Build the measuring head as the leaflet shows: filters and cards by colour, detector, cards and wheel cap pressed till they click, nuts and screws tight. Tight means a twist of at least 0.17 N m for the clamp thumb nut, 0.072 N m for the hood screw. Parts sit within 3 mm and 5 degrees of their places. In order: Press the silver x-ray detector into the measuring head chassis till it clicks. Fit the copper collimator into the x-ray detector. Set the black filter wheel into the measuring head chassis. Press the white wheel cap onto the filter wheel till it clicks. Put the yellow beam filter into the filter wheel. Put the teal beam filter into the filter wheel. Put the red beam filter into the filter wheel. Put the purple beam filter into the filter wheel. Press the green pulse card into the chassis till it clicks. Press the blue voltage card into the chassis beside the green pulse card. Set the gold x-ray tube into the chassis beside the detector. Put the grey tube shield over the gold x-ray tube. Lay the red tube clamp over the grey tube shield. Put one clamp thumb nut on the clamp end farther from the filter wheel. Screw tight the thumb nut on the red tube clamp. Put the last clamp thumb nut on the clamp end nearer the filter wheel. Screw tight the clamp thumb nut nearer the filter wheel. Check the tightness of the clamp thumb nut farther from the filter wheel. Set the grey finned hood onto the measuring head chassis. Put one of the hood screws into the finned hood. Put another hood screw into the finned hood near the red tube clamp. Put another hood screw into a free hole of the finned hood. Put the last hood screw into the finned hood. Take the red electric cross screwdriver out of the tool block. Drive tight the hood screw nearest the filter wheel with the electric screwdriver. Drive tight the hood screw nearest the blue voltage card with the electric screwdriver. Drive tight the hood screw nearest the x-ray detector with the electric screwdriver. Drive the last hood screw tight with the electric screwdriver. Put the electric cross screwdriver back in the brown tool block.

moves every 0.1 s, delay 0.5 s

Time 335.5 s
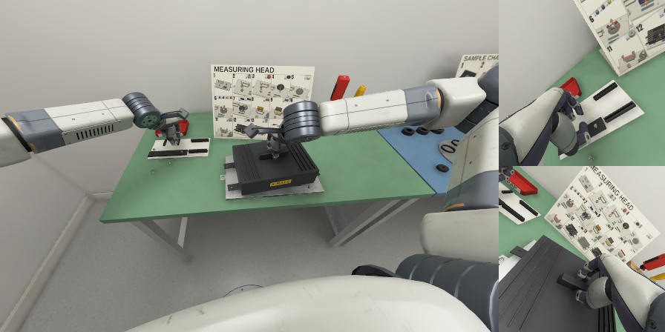C549 R520601353499600502490498599010t513534624i523559625m508561626r490543556l478542551e605536318 L428611382499600500509500400006t517468607i518438608m506456574r490460566l479461559e387543288 E487549

hold
hold
hold
hold
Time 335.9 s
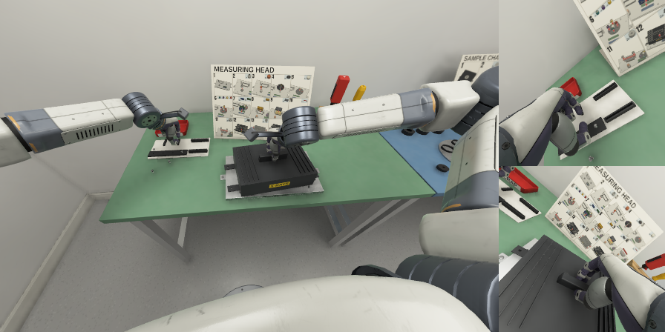C549 R520603353499600503490497599011t514534624i523559625m508561626r490543556l478542551e604537318 L428611382499600500509500400006t517468607i518438608m506456574r490460566l479461559e387543288 E487549

R501498499
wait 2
Rt506523491i498490497m498487494
hold
R500499499
R500501499500501500500
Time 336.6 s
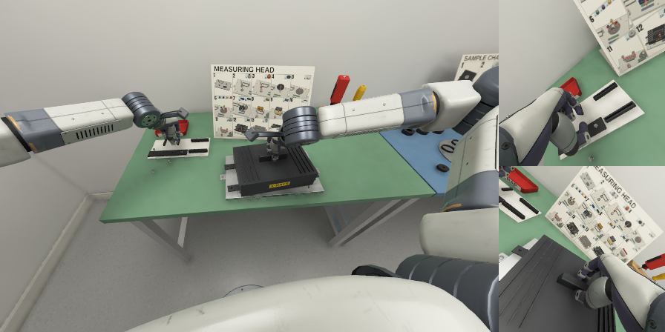C549 R520603353499600503490497599011t514534624i523559625m508561626r490543556l478542551e605537318 L428611382499600500509500400006t517468607i518438608m506456574r490460566l479461559e387543288 E487549

R501506499t504518494i499493498m499490496
R501507499t502506498i500497499m500497498
Rt500499500i500501500m500501500
Rt500496500i500503500m500503500
Rt500494500i499504500m500504500
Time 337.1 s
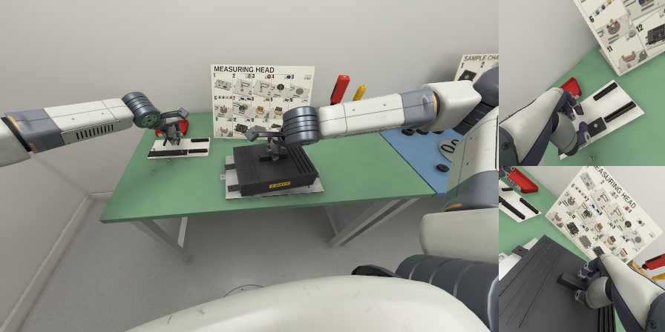C549 R520603353499600503490497599011t514534624i523559625m507561626r490543556l478542551e605537318 L428611382499600500509500400006t517468607i518438608m506456574r490460566l479461559e387543288 E487549

Rt500490501i500508500m500507500r500498504l500499504
Rt501489501i500506500m499505500r500499504l500499503
Rt501488502r500498507l501498506
Rt501489502i501501500m500500499r500500504l500499503
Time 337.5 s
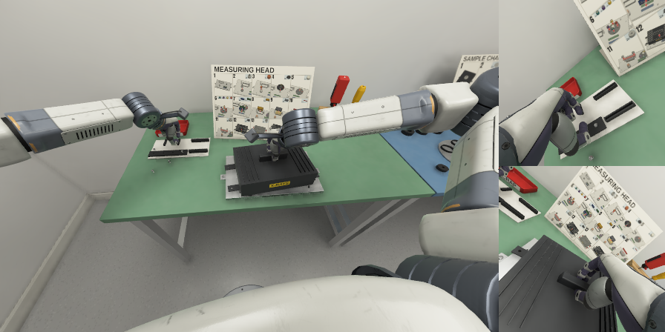C549 R520604353499600503490497599013t514534624i523561626m507563626r490543556l478542551e605538319 L428611382500600500509500400006t517468607i518438608m506456574r490460566l479461559e387543289 E487549

Rt501490502r500501503l500500503
Rt501491501r500500502l500500502
hold
Rt502493501
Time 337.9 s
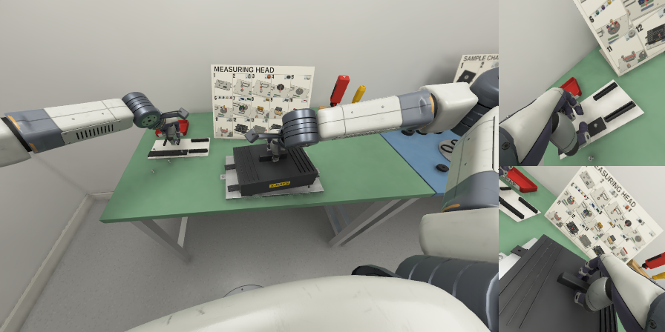C549 R520604353499600503491497600026t514528623i523568625m506569626r490541560l478540555e605538319 L428611382499600500509500400006t517468607i518438608m506456574r490460566l479461559e387543289 E487549

R500504498500500500500r500499501l501500501
hold
Rr500499501
Rt502496501r500500501
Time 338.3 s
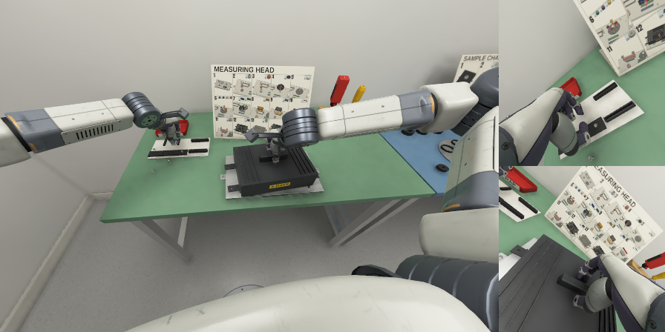C549 R520604353499600503491497600030t514524624i524569626m507569625r490541564l478539558e605538319 L428611382499600500509500400006t517468607i518438608m506456574r490460566l479461559e387543289 E487549

Rt502497501
hold
R501504499500499500500t502498501
R501503498500497500500
R501502498499496500500t502498501
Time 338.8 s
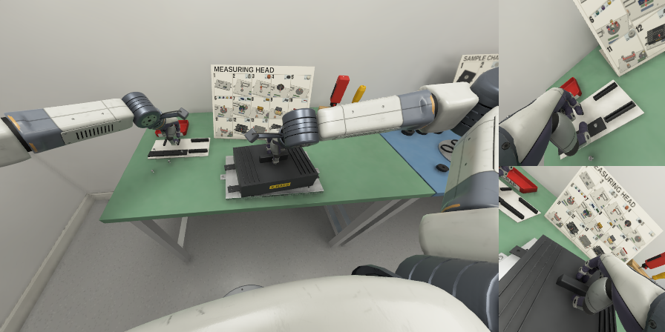C549 R520604353499600503491497599031t515523624i524569626m507569625r490540566l479539559e605538319 L428611382499600500509500400006t517468607i518438608m506456574r490460566l479461559e387543289 E487549

R501501497499494499500t501498501
R501500497500494499500t500498500
R501499497500495500500t499500500
R501499499500496500500
Rt499502499
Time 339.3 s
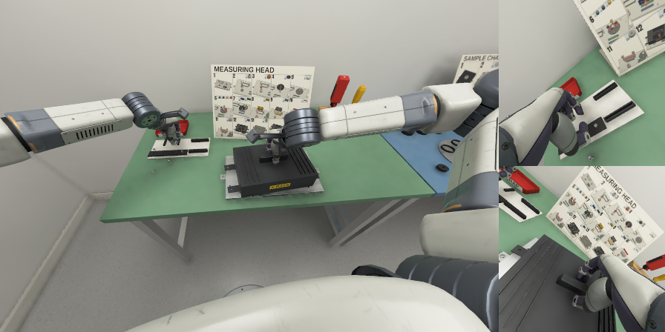C549 R520604353499600503487497599030t516524625i524569626m507569625r490540566l479539559e606538318 L428611382499600500509500400006t517468607i518438608m506456574r490460566l479461559e387543289 E487549

Rt499502499
R500500500t499508499i500495500m500496500
Rt499505500
Rt500505500i500494500m500496500
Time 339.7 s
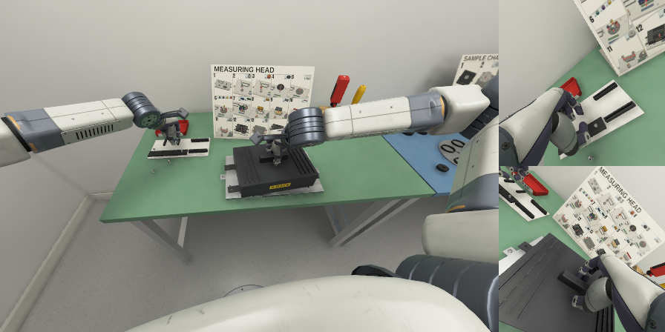C549 R521603352500600502479498598031t516523625i524569626m507569625r490540566l479539559e608538316 L428611382499600500509500400006t517468607i518438608m506456574r490460566l479461559e387543289 E487549

Rt500504500i500499500m500495500
Rt500504500
Rt500504500m499500500
Rt500504500
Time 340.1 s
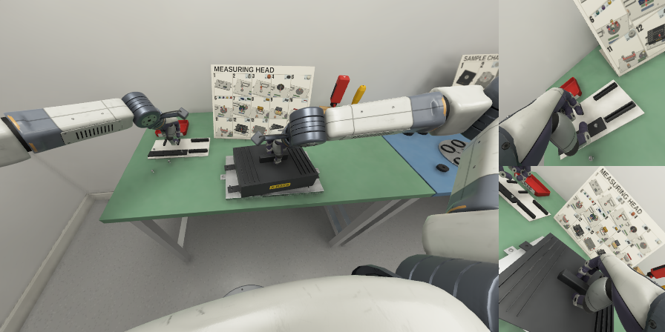C549 R521603352500600502479498598022t515529624i524565626m507566625r490540566l479539559e608538316 L428611382499600500509500400006t517468607i518438608m506456574r490460566l479461559e387543289 E487549

Rt500504500
Rt500504500
Rt500501500i499498500
Rt501508497i499494498m500495498r500500499l500500499
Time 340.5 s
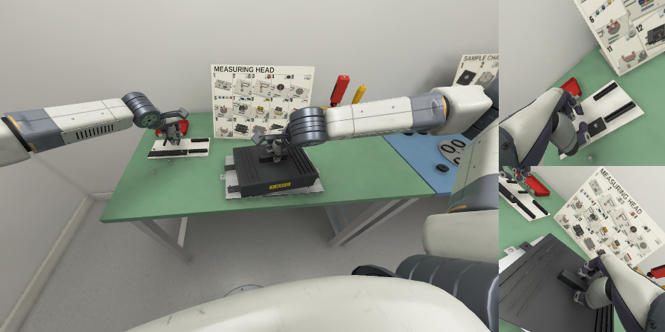C549 R521603352500600502479498598016t515533624i524564626m507563625r490540566l479539559e608538316 L428611382499600500509500400006t517468607i518438608m506456574r490460566l479461559e387543288 E487549

Rt502517494i498489497m500491497r500500497l500500497
Rt502523490i498487496m500488495
R500498500r500500497l501500497
R500496500r500500497
R500495500i498487496l501501498
R500493500r500500497l500500498
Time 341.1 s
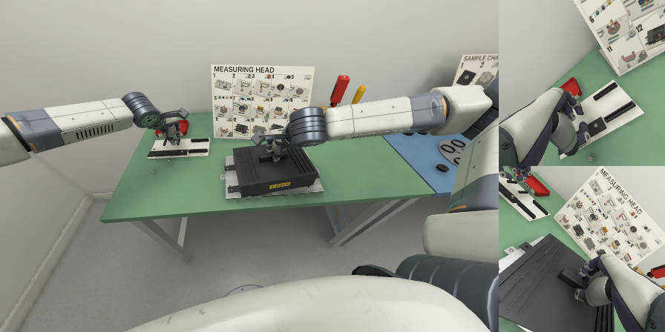C549 R521603352500600502479498598011t515537624i524563625m506563625r490540564l479540557e608538316 L428611382499600500509500400006t517468607i518438608m506456574r490460566l479461559e387543288 E487549

R500490499
R500490499r500501497l500500498e500493498
R499492500
R499493500
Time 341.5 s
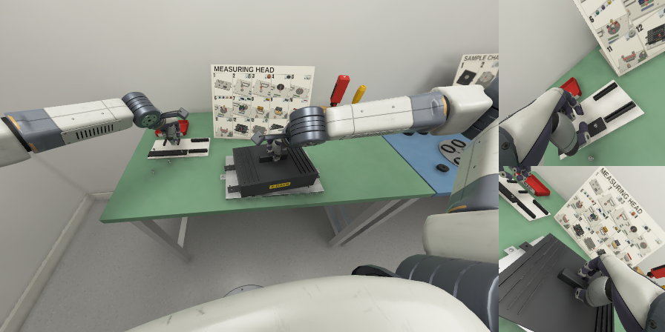C549 R521603352500600502479498598011t515537624i523563626m506563625r490540561l479540555e608538315 L428611382499600500509500400006t517468607i518438608m506456574r490460566l479461559e387543288 E487549

Ri499488496r499501499l500501499
hold
hold
R500497499501501501500r500501499l500501499
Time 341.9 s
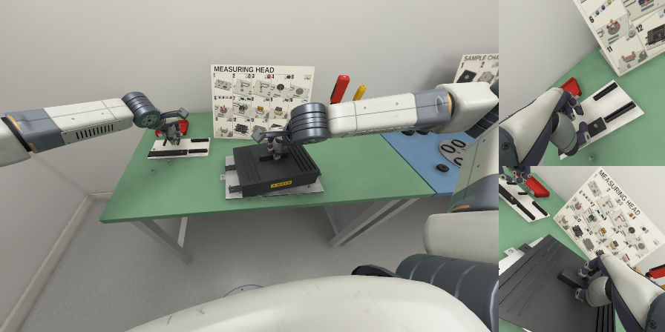C549 R521601352500600502479498598011t515537624i523563626m506563625r490541558l479540553e608537315 L428611382499600500509500400006t517468607i518438608m506456574r490460566l479461559e387543288 E487549

R500497500501502501500
R500497500501503501500
R499497500501504501500
R499498500501504501500
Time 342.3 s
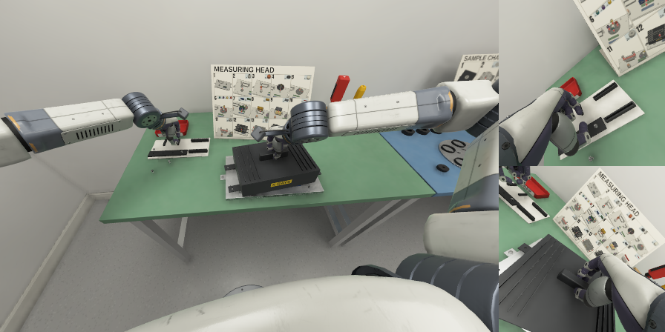C549 R521600352499600502479498598011t515537624i524562626m507563625r490542557l478541552e608537315 L428611382499600500509500400006t517468607i518438608m506456574r490460566l479461559e387543288 E487549

R500498500500504501500
R500498500500504501500
R500497500501504501500
R500497500501503500500
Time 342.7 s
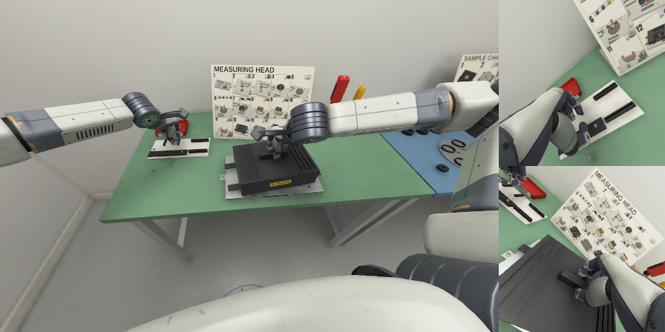C549 R521600352498600504483496598011t515537624i524562626m507563625r490542556l478542551e608537315 L428611382499600500509500400006t517468607i518438608m506456574r490460566l479461559e387543288 E487549

R500497500501503500500
hold
hold
R500498499
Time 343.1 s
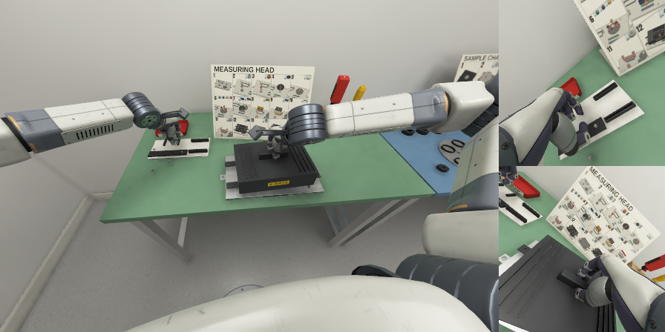C549 R521601352497600504489496599011t515537624i524562626m507563625r490542556l478542551e607537316 L428611382499600500509500400006t517468607i518438608m506456574r490460566l479461559e387543288 E487549

R499498499501501500500
R499498499
R500498499500501500500
R500499499500501500500
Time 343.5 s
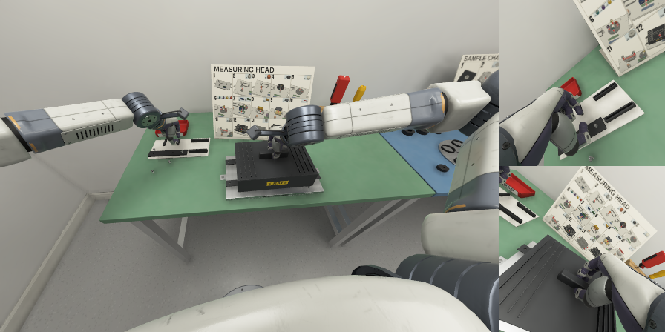C549 R521601352497600505492495600011t515537624i524563626m507563625r490542556l478542551e606537317 L428611382499600500509500400006t517468607i518438608m506456574r490460566l479461559e387543288 E487549

R500498499500501499500
R500498499500501499500
R500498499t504522491r500501499
R500498499501501500500
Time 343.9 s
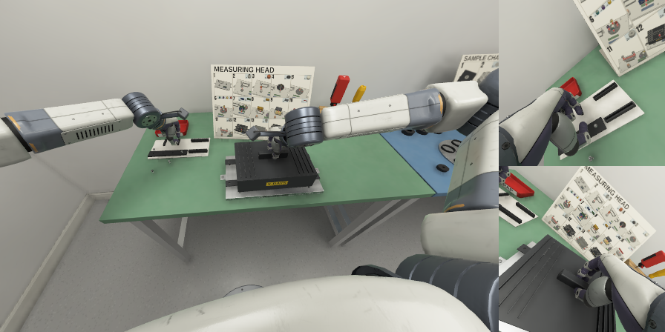C549 R521601352497600505493495600011t515537624i524562626m507563625r490542556l478542551e606537317 L428611382499600500509500400006t517468607i518438608m506456574r490460566l479461559e387543288 E487549

hold
hold
hold
R500497500499499500500
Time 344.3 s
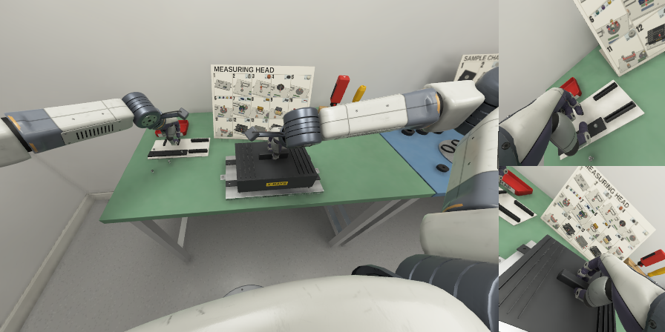C549 R521602352498600505494495600011t515537624i524562626m507563625r490543556l478542551e605537318 L428611382499600500509500400006t517468607i518438608m506456574r490460566l479461559e387543288 E487549

hold
R501497500
R501498499
R500499499
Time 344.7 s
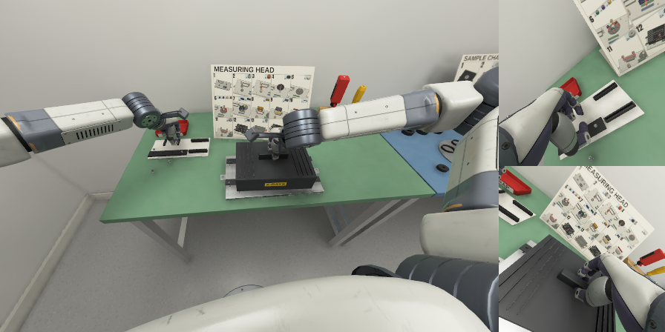C549 R521602352498600506495494600011t516537624i524563626m507563625r490543556l478542551e605537318 L428611382499600500509500400006t517468607i518438608m506456574r490460566l479461559e387543288 E487549

R500500499
R500500499
R500500499
hold
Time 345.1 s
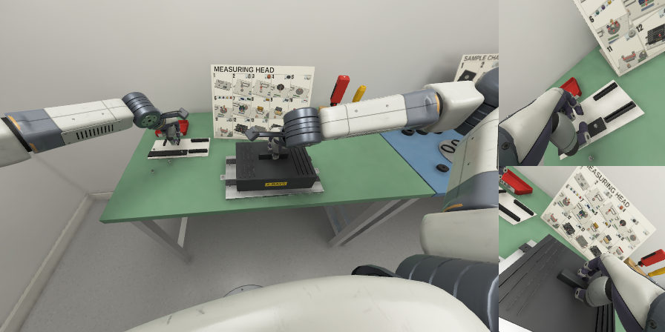C549 R521602352498600505494495600011t516537624i524563626m507563625r490543556l478542551e605537318 L428611382499600500509500400006t517468607i518438608m506456574r490460566l479461559e387543288 E487549

R500498500
hold
hold
hold
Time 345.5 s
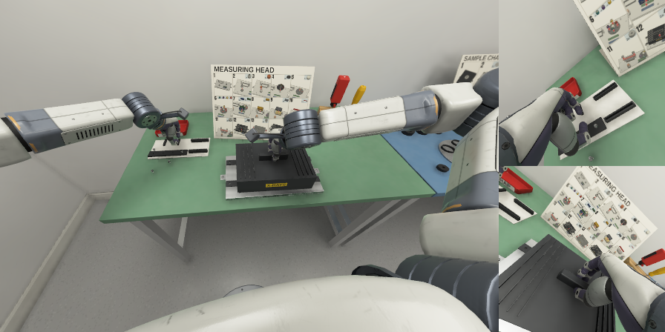C549 R521603352498600505494495600011t516537624i524562626m507563625r490543556l478542551e605538318 L428611382499600500509500400006t517468607i518438608m506456574r490460566l479461559e387543288 E487549

R500497499
R500497499500499501500
R500498499
hold
R500499499
R499499499
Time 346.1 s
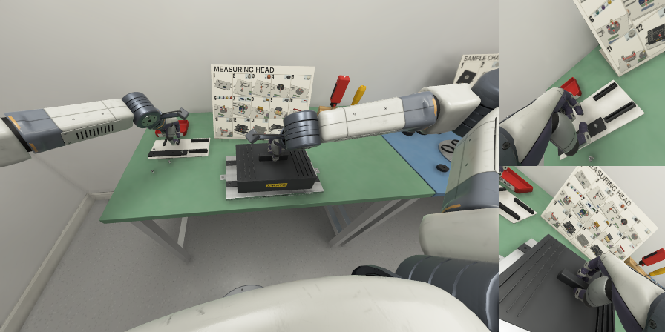C549 R521603352498600505494495600011t516537624i524562626m507563625r490543556l478542551e605538318 L428611382499600500509500400006t517468607i518438608m506456574r490460566l479461559e387543288 E487549

R500500499
hold
R500499499
hold
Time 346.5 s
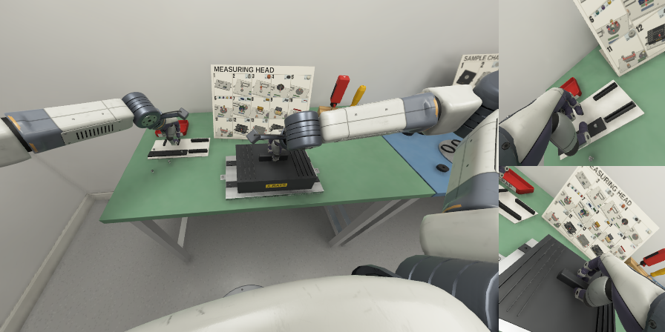C549 R521604352497600505493495600011t516537624i524562626m507563625r490543556l478542551e606539318 L428611382499600500509500400006t517468607i518438608m506456574r490460566l479461559e387543288 E487549

hold
R500501500t502517493i498491497m499492497
Rt500506498i499497499m500497499
R500500499t500499500i500501500m500501500
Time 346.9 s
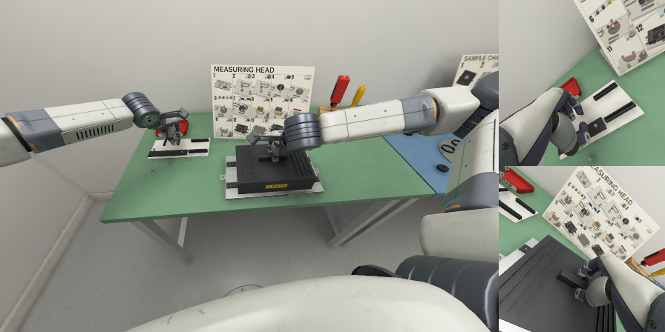C549 R521605352497600505493495600011t516537624i524562626m507563625r490543556l478542551e606539318 L428611382499600500509500400006t517468607i518438608m506456574r490460566l479461559e387543288 E487549

Rt500497500i500503500m500503500
Rt500495500i500505500m500505500
Rt500489500i500507500m500508500r500498504l500498504
Rt500491500i500503500m500504500l500499503
Rt500495500m500499500r500498507l501498505
Rl500500503
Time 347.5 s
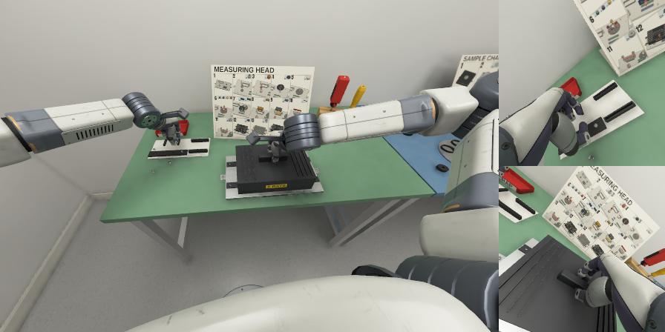C549 R521605353497600505493495600014t515535624i524564626m507564625r490543556l478542551e606539318 L428611382499600500509500400006t517468607i518438608m506456574r490460566l479461559e387543289 E487549

Rm500498500r500500504l500500503
Rr500500502l500500502
Rr500500502
Rr500500502l501500501
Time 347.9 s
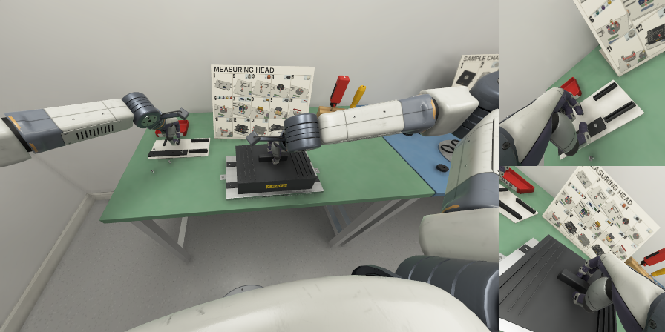C549 R521605352497600505493495600030t515526624i524570626m507571625r490541559l478540554e606539318 L428611382499600500509500400006t517468607i518438608m506456574r490460566l479461559e387543289 E487549

Rl501500501
hold
Rl500499501
Lt501503504i499496506m500500504
Lt501515514i499483515m499496521
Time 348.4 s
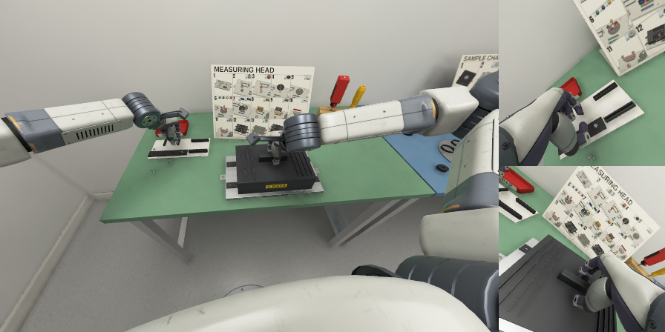C549 R521605352497600505493495600028t515525624i524569626m507568625r490540566l479540559e606539318 L428611382499600500509500400006t517468607i518438608m506456574r490460566l479461559e387543289 E487549

Lt500530517i501468516m498474543
Lt499534512i503467509m498449544
Lt499528503i505477501m501448526
Lt498515498i506489498m502463507
Li504496499m502483500
hold
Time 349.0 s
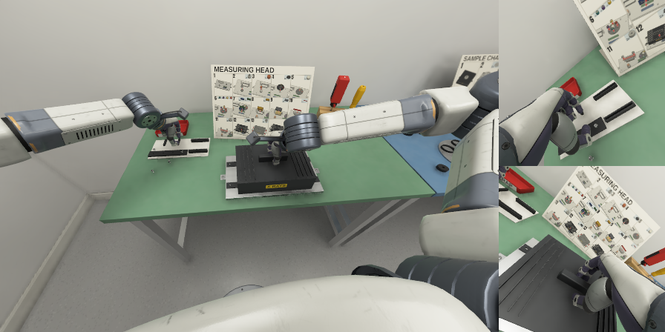C549 R521605352497600505493495600028t515525624i524569626m507568625r490540566l479539559e606539318 L428611382499600500509500400048t518491623i517411626m504443610r490460566l479461559e387543289 E487549

hold
R500492500e500493498 L493500501499500499500t499486501i500510501m500510500
R502483500t500505500i500494500m500495500e503489495 L484501501t499483501i500512501m500512500
R509475499 L474501502498501500500t500485501i500513500m500511500
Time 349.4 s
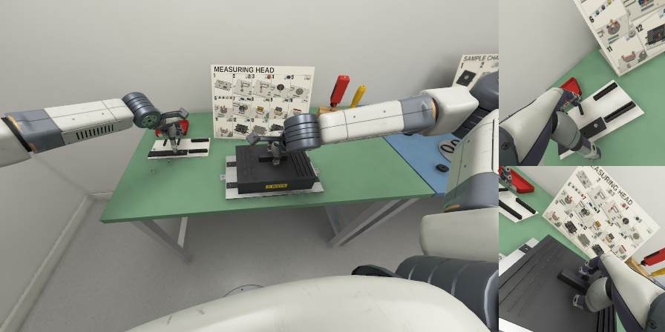C549 R521605352497600505493495600028t515525624i524569626m507568625r490540566l479539559e606539318 L428611382499600500509500400096t516511623i524395625m506395626r490460566l479461559e387543289 E487549

R518472499500500499500i500494500m500495500 L467501502497502500500t500487500i500511500m500512500
R532478498499500499500i500498500m500499500 L461501503496502500500t500486500i500512500m500512500
R545486498t500505499i499496499m500497499r500500499 L457501503495502500500t500487500i500512500m500512500
R550491497499501500500t500503500i500499500m500498500r500499500 L459501503496502500500t500489500i500511500m500512500e496505497
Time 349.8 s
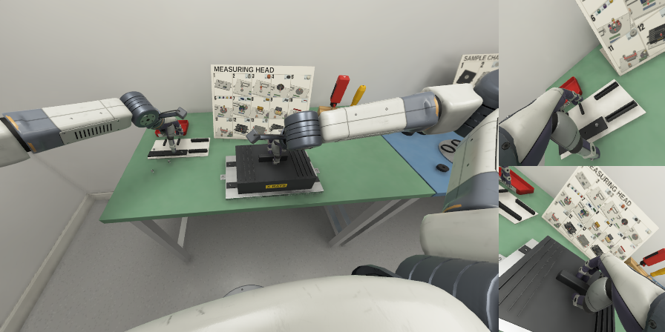C549 R521601352497600505493495600026t515526624i524568626m507567625r490540566l479539559e606537317 L425611382500600499509499400082t515500624i524404626m506403626r490460566l479461559e386544287 E487549

R550491496499502500500t500505499i499496499m500497499r500500499 L465503503497502500500t500491500i500512500m500512500e498504498
R550491496t500498500i500501500m500501500r500500501 L476508502498501500500t500491500i500512500m500512500
R549491495499501499500t500499501i500501500m500501501 L488512501t500491500i500513500m500513500
R550492494498501499500m500501501 L496509500t500498499i500503499m500503499
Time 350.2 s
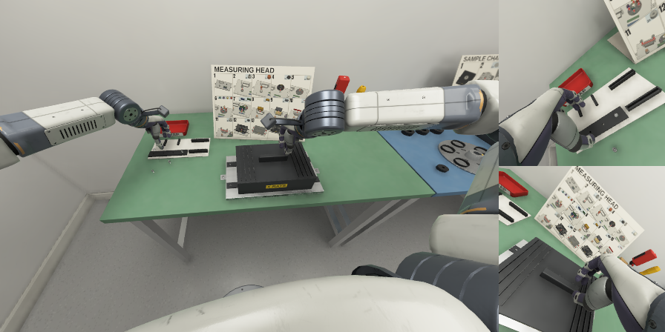C549 R534592352498600504493496600016t515531624i524562626m507562625r490540566l479539559e619538305 L409612383500600493506493400050t515484624i524419626m506417626r490460566l479461559e383547285 E487549

R550492494498501499500 Lt501484496i499509498m500508497r500500498l500500499
R549492493499501499500 Lt500497500i500503500m500504500r500500501l500500501
R548492492499501499500e507528463 Lm500503501r500500501
R544492492499501499500 Lt500498500i500502500m500501500r500500501l501500500
